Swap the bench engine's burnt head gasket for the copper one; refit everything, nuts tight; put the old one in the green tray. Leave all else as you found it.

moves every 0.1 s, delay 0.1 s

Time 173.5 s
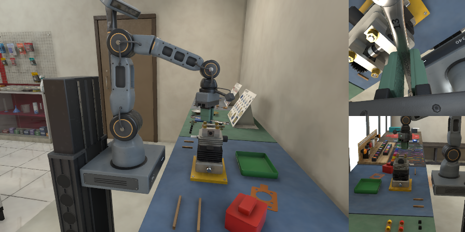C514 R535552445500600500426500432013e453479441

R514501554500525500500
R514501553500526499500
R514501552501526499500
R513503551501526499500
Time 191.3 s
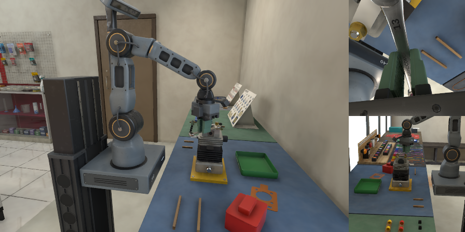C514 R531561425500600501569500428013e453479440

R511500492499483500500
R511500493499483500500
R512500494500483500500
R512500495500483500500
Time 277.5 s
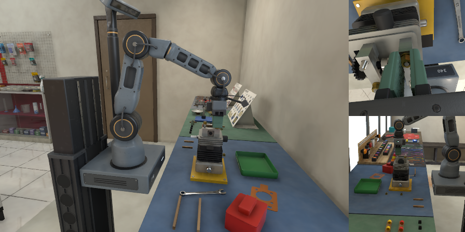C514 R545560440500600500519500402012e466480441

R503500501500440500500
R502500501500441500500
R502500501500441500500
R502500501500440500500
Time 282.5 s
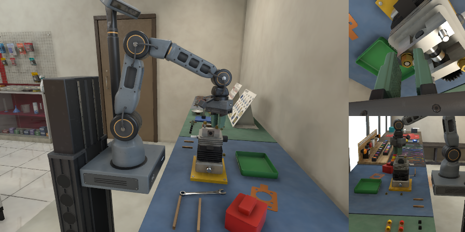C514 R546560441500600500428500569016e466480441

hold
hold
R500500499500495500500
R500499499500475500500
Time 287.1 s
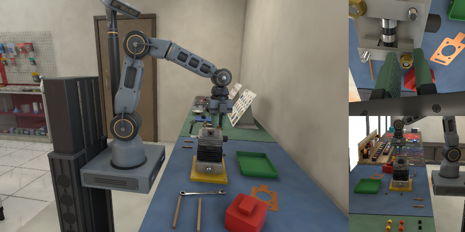C514 R546560441500600500598500479020e466480441

R500500500500559499500
R500500500500559499500
R500500500500559500500
R500500500500559500500
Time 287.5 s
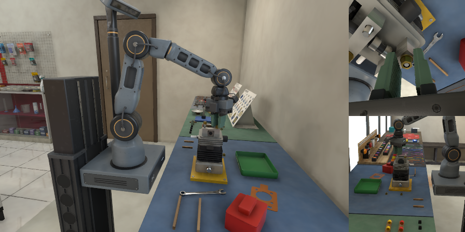C514 R546560441500600500557500418020e466480441

R500500500500559499500
R500500500500560499500
R500500500500560499500
R500500500500559499500
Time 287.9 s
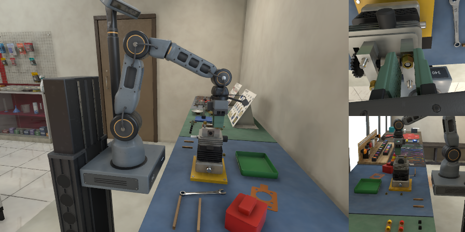C514 R546560441500600500462500407020e466480441

R500500500500559500500
R500499500501559500500
R500500499500559499500
R500500499500559499500
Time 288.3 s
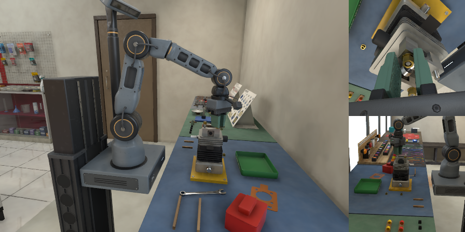C514 R546560440500600500405500469020e466480441

R500500500500559499500
R500500500500560499500
R500500500500560500500
R500500500500555500480
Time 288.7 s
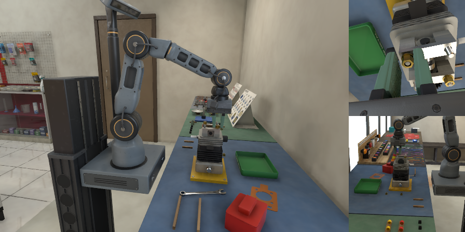C514 R546560440500600500410500544020e466480441

R500500500500535500500
hold
hold
R500500500500500500500
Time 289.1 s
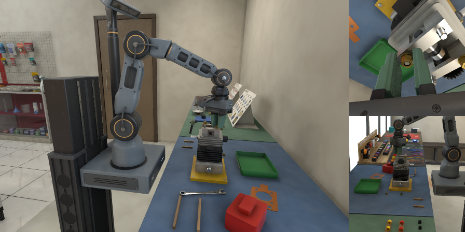C514 R546560440500600500428500569013e466480441

hold
R500500500500496500500
R500500500500476500500
R500500500500454500500
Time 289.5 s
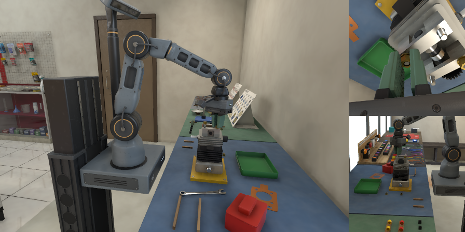C514 R546560441500600500414500550012e466480441

R501500500500443500500
R501500500500441500500
R501500500500441501500
R501500500500440501500
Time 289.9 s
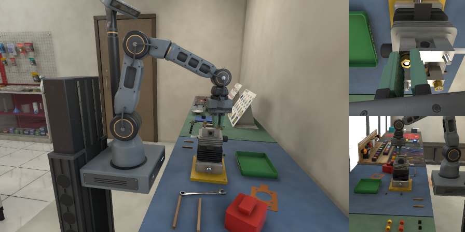C514 R545560441500600500403500477012e466480441

R501500500500440501500
R501500500500441500500
R502500500500441500500
R502500500500441501500
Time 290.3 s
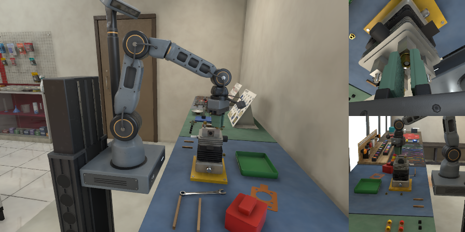C514 R545560440500600500465500406012e466480441

R502500500500441501500
R502500500500441500500
R502500500500440500500
R502500501500440500500
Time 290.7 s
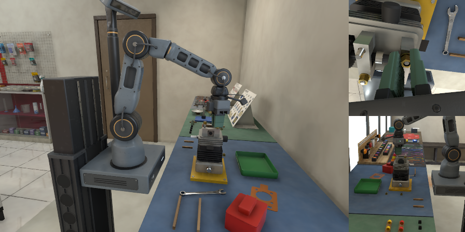C514 R545560440500600500540500408012e466480441

R502500501500441500500
R502500501500441500500
R502500501500441501500
R501500501500441501500
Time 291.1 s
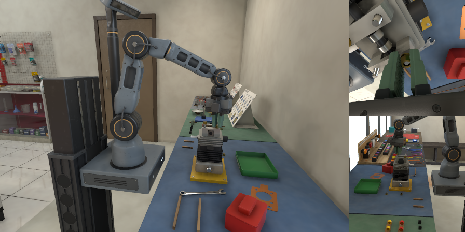C514 R545560440500600499598500482012e466480441

R501500501501441501500
R501500501501440500500
R501500501500440500500
R501500501500441501500
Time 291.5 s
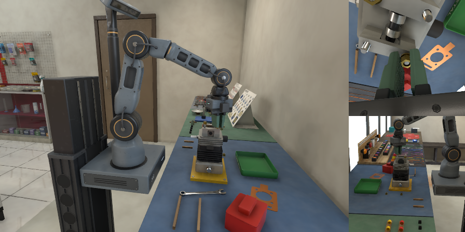C514 R546560440500600500583500555012e466480441

R501500501500441501500
R500500501500445500500
R500500501500465500500
R500500501500487500500
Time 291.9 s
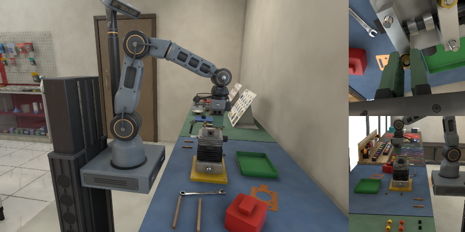C514 R546560440500600500524500597012e466480441

hold
hold
R500500501500500500510
R500500501500500500508
hold
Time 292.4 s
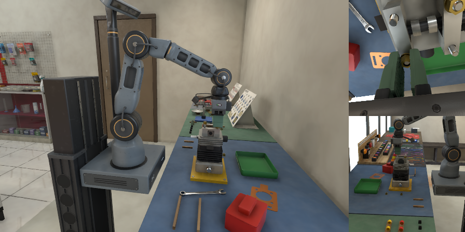C514 R546560440500600500523500597015e466480441

hold
R500500500500504500500
R500500499500524500500
R500500500500545500500
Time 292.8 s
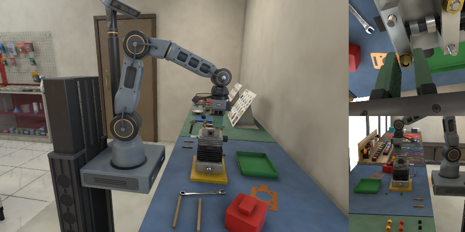C514 R546560441500600500537500593020e466480441

R500500500500555500500
R500500500500556499500
R500499500500557499500
R500499500500557499500
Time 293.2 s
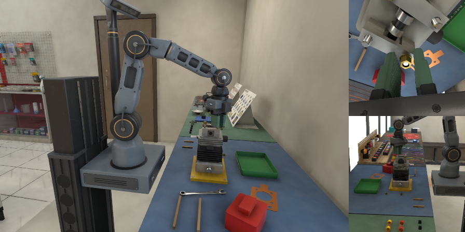C514 R546560441500600500596500527020e466480441

R500500500500557499500
R500500500500557500500
R500500500500557500500
R500500499500557499500
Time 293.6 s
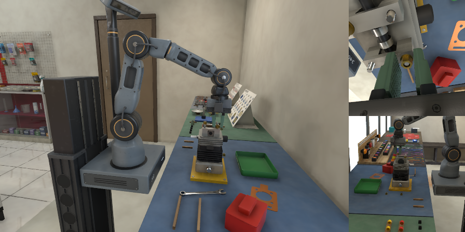C514 R546560441500600500589500455020e466480441

R500500500500557499500
R500500500500557499500
R500500500500556500500
R500500500501556500500
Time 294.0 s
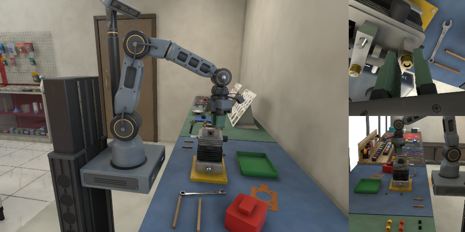C514 R546560441500600500527500404020e466480441

R500500500500557499500
R500500500500557499500
R500500500500557499500
R500500499500557500500
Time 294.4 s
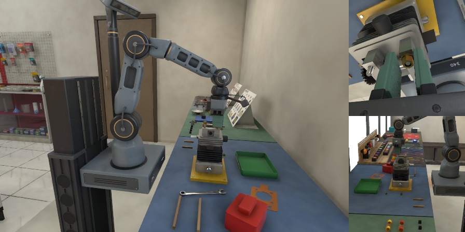C514 R546560440500600500438500422020e466480441

R500500500500557500500
R500500500500553499480
R500500500500534499500
hold
